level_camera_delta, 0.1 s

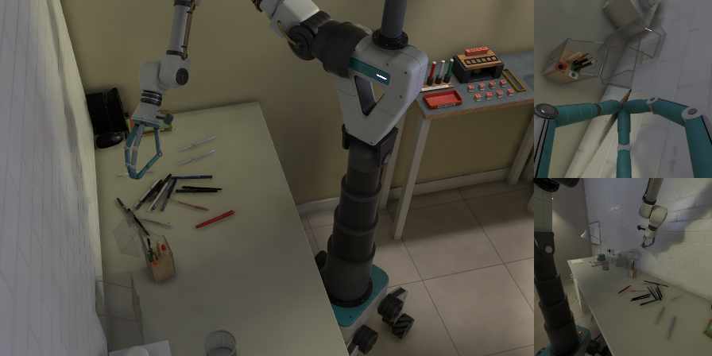R -367 1249 1205, -21 65 -73, -87 -46 -17, 2, tips 0 -10 199, 7 4 198, -3 3 198. Base. Camera 1554, 0 72 69, 100 0 0

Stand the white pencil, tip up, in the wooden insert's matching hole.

R516475480473523496498t500505499i496498498m506495497 B500500500
